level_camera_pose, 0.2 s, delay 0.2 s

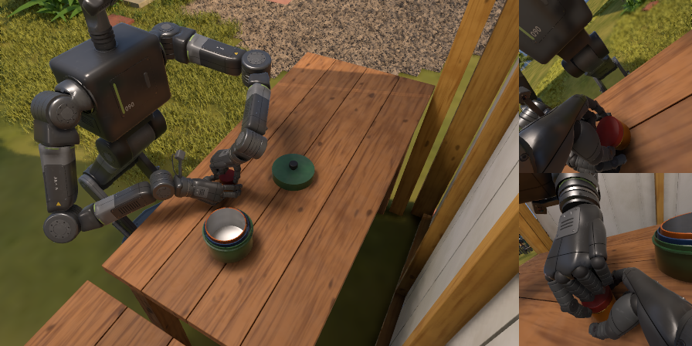R -132 918 808, 45 56 70, 84 0 -54, 75, tips 16 3 124, 24 94 126, 6 91 125, -10 41 59, -22 40 54. L -128 887 817, -1 100 0, 88 1 -47, 33, tips 7 -13 124, 17 -78 125, 6 -45 63, -10 -43 56, -22 -42 51. Base. Camera 1792, -2 73 68, 100 3 0
R467729452545556570584500446075t500500500i500500500m500500500r500500500l500500500 L468722454499600500588501453033t500500500i500500500m500500500r500500500l500500500 B500500500

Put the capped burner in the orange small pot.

R467729452545556570584500446073t499500500i500498500r500500505l501499504 L468722454500600500589500453019t508470494i502530492l501501500
